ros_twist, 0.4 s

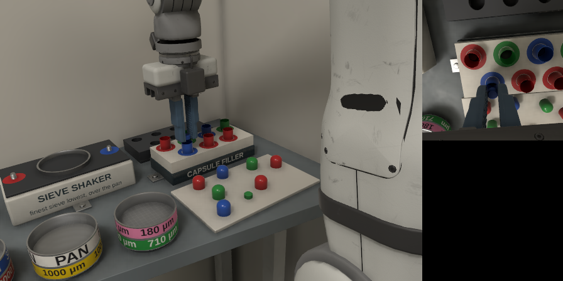R 451 -39 78, 0 0 -100, 3 -100 0, 13. Camera -38 210 305, 78 -47 -41, -54 -84 -5

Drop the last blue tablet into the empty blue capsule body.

twist: {linear: {x: 0.001, y: 0.000, z: -0.013}, angular: {x: 0.00, y: 0.00, z: 0.00}}
gripper: {position: 0.016}
